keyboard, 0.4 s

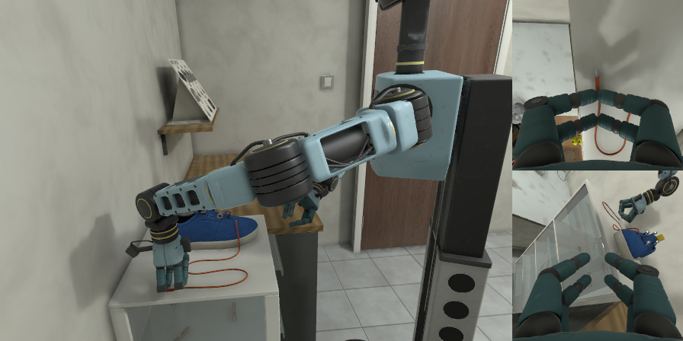R 96 491 923, -65 31 -69, -59 -78 21, 19, tips 19 -18 131, 19 18 131, -19 18 131, -19 -18 131. L -208 489 606, 7 100 0, -8 0 100, 0, tips 19 6 109, 19 -7 109, -19 -7 109, -19 7 109. Base. Camera 500, -2 33 95, 100 5 0

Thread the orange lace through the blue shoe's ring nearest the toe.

L> z14 thumb 0 7 1 index 0 -7 1 middle 0 -7 1 ring 0 7 1
